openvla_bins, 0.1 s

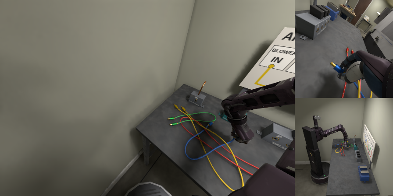R 435 190 482, 10 66 75, 52 60 -60, 9, tips 13 28 104, 19 52 106, 5 48 104, -8 35 48, -18 35 43. Base. Head -7 43. Camera 538, 0 -73 -69

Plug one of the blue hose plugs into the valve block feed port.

140 136 119 130 120 123 0 128 128 128 128 128 128 128 128 128 128 128 128 128 128 128 128 128 128 128 128
